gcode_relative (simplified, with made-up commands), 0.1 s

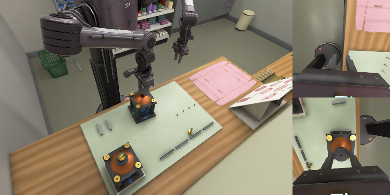R 389 -123 218, -1 0 -100, -94 33 1, 49. L 356 297 161, 0 0 -100, 94 -34 0, 29. Base. Camera 712 -543 818, -36 51 -78, 77 64 6

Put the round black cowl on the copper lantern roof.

T1 G91 G1 X0.5 Y-0.1 Z-1.3 A-0.1 B-0.2 C0.0 S44.2
